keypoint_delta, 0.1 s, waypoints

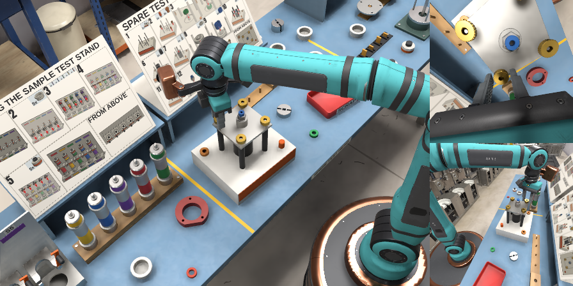R -66 1010 834, 0 100 -1, 35 -1 -94, 33. Camera 1216, -6 80 60, 100 7 0

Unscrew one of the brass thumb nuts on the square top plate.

R501500500552500491446500510
